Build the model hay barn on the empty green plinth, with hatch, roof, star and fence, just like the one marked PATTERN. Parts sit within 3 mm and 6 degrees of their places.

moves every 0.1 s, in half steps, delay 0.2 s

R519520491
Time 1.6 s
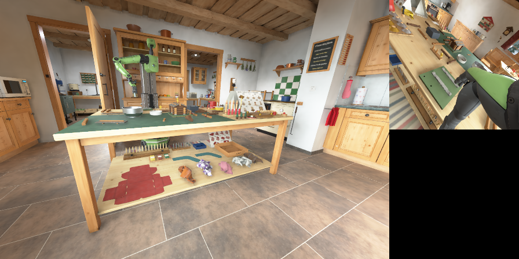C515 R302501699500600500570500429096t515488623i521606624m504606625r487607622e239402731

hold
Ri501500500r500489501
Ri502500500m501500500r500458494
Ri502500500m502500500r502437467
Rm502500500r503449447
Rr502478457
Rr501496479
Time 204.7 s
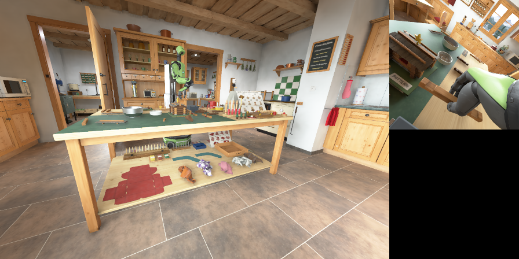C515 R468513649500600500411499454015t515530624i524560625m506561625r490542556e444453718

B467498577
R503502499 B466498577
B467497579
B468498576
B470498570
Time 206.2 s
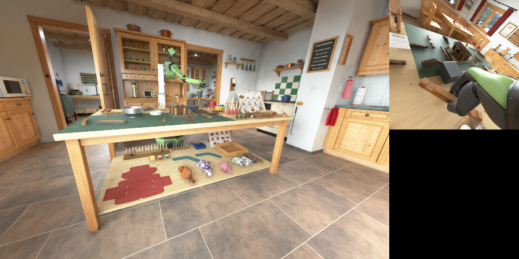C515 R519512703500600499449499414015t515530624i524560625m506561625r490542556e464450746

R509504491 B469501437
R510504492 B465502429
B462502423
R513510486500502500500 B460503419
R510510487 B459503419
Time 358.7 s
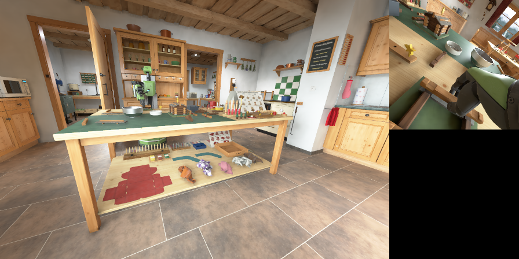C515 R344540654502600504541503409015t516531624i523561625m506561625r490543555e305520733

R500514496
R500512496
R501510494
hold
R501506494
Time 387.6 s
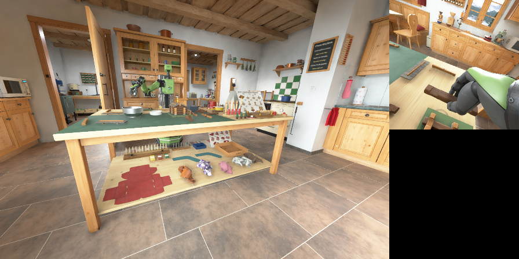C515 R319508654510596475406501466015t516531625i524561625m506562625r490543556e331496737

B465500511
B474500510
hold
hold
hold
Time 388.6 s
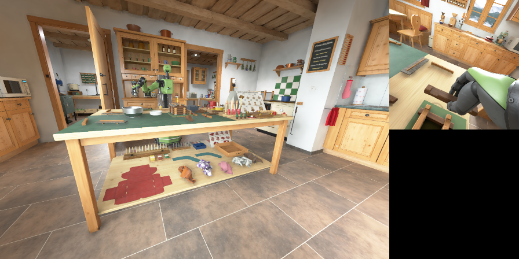C515 R320508663510597476407501462015t516531625i524561625m506562625r490543556e327496747

hold
hold
hold
B500500507
B500500517
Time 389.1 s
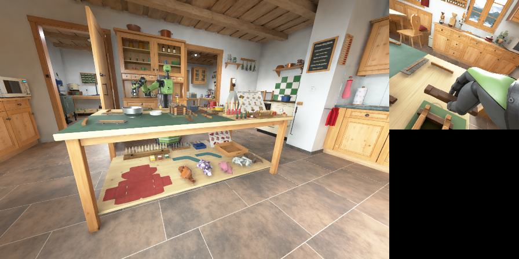C515 R319508663510597476407501462015t516531625i524561625m506562625r490543556e327496747

B500500524
R518498480 B500500518
R515498481
hold
R512496479
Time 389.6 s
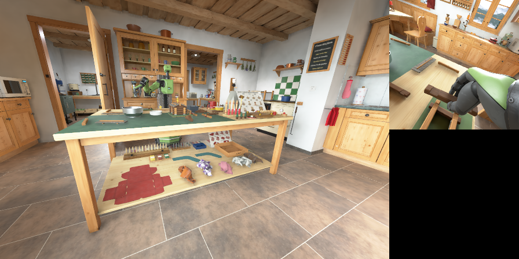C515 R330508660512597477409501458015t516531625i524561625m506562625r490543556e333496744

hold
hold
hold
hold
R515494481
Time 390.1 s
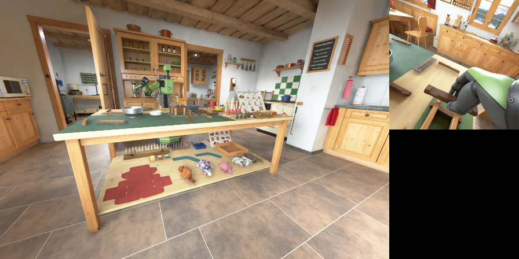C515 R330508660512597477409501458015t516531625i524561625m506562625r490543556e333496744

R515490481e499484497
R513486480e499480497
hold
hold
R516496479
R516496479
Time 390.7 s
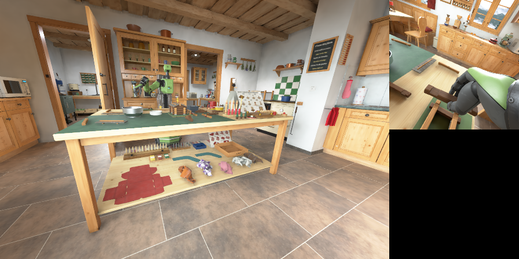C515 R330507660512597477409501458015t516531625i524561625m506562625r490543556e333495744

hold
Rt501517495
R513508475
R510522472500502500500
R509544471502504501500
R506562472501504503500
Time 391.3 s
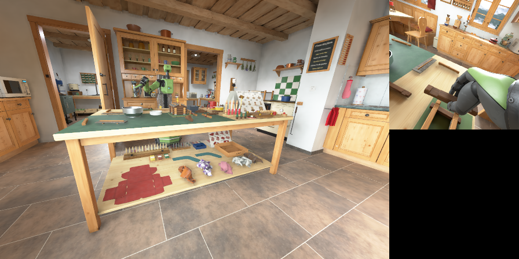C515 R330507660512597477409501458015t515531625i524561625m506562625r490543556e333495744

R503582475501506503500
R499592478501508503500
R498588479501506503500
R499576482501504503500
R502554481501504503500
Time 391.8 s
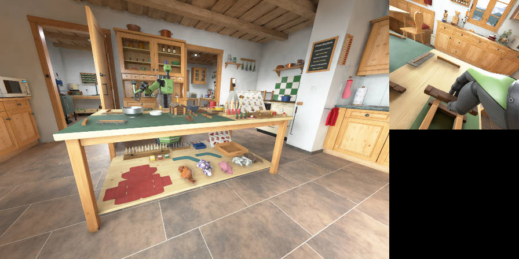C515 R327525659510597477408500462015t515531625i524561625m506562625r490543556e333500747

R506536481
R512518479
R513510480
hold
hold
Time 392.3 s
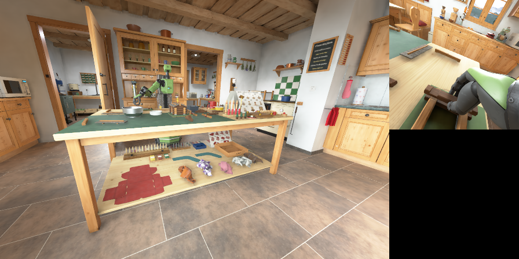C515 R324537659509597477407500464015t515531625i524561625m506562625r490543556e332504750

hold
hold
R515504476
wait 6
R514512478
R515518481
R515520481
R514518478
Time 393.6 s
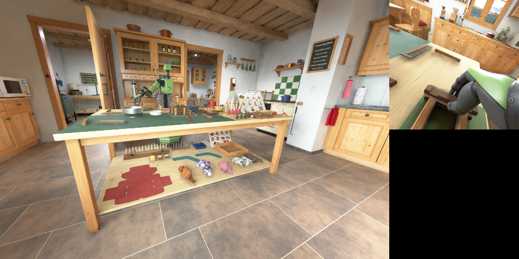C515 R324537659509597477407500464015t515531625i524561625m506562625r490543556e332504750

R514516478
R514514478
hold
hold
hold
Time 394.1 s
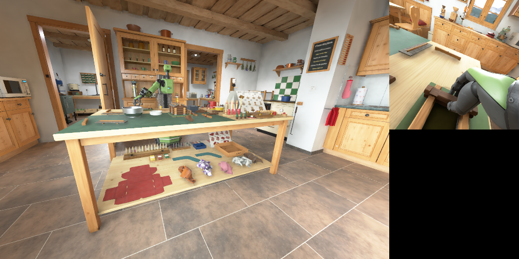C515 R324540660509597477407500464015t515531625i524561625m506562625r490543556e332506750

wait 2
Rt501509498i499495499m500497499
Rt500499500i500499500m500499500
Rt500499500i500501500m500501500
Rt500497500i500503500m500503500
R515508476t500497500i500504500m500504500
Rt500493500i500508500m500508500r500499502
Rt500495500m500505500r500498506
Ri500504500r500497507
Rm500501500r500498506
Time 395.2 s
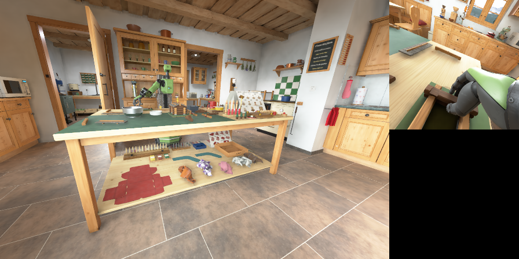C515 R324541660509597477407500464026t515526625i524566626m507567625r490543556e332506750

Rr500499504
R515500476r500500503
R515490476
R515472476
R515456476
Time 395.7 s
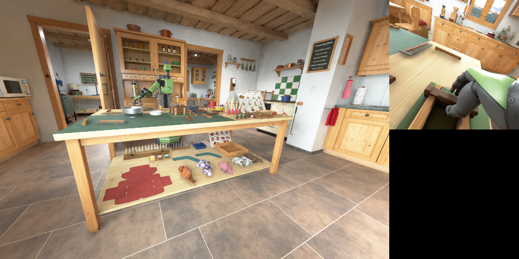C515 R324540660509597477407500464033t515523625i524570626m507570625r490540565e332506750

R514452478
R514460478
R514476478
R514492478502500501500
hold
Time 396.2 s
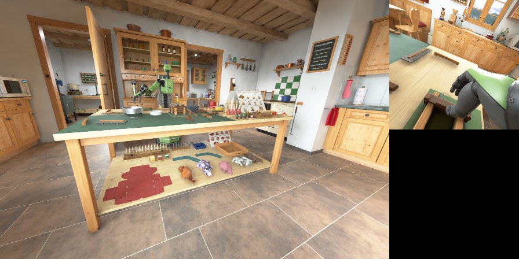C515 R324529659508597477407499464033t515523625i524570626m507571625r490540566e331502748

hold
R517498472502496501500t500497500i500503500m500503500
R518492469504492502500t500491500i500509500m500509500
R519484467505486504500
R519478467508482506500
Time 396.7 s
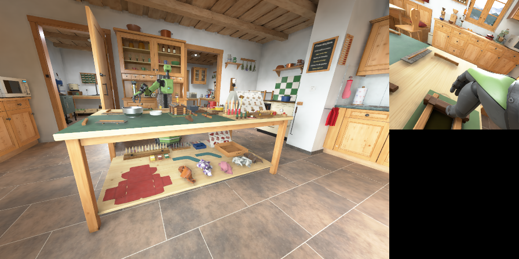C515 R324528659509597479408500462036t515522625i524572626m507572625r490540566e332501747

R517468466509476509500
R517464466511472509500
R517460466512468512500
R517458466512468512500
R515458467512468512500
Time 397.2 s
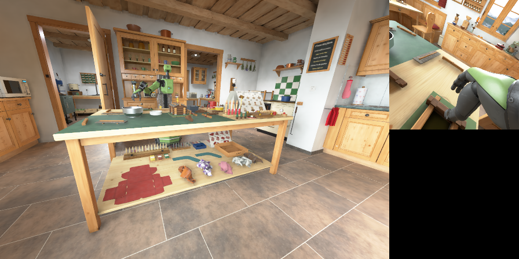C515 R325521657507599487416499446050t515514625i524579626m507579625r490540566e334497745

R512456468510470511500
R512456468510470511500
R509456469509470513500
R509454471509468513500
R508456473509470513500
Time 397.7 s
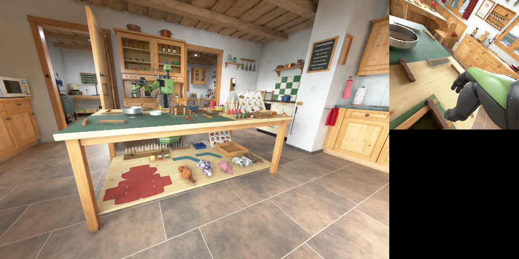C515 R326511655499600498435498424050t515514625i524579626m507579625r490540566e336490741

R508460473508472512500
R508464473506478511500
R507474475503484508500
R506482476502490505500
hold
